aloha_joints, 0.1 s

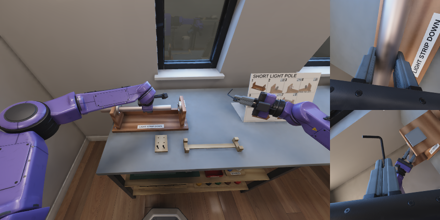R joints 130 92 50 105 -3 -46 -136, 548 -324 262, 60 78 -15, -37 10 -92, 3. L joints 103 28 74 89 52 82 -44, 626 89 126, 47 2 -88, -88 -4 -47, 32. Torso joints 686. Base. Head 0 45. Camera 132 0 605, 71 0 -71, 0 -100 0
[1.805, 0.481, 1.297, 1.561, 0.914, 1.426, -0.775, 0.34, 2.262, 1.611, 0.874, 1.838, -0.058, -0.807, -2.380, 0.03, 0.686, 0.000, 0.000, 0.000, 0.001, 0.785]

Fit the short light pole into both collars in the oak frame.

[1.794, 0.322, 1.324, 1.308, 1.118, 1.553, -0.997, 0.24, 2.263, 1.613, 0.875, 1.840, -0.060, -0.808, -2.379, 0.00, 0.687, 0.000, 0.000, 0.000, 0.000, 0.785]
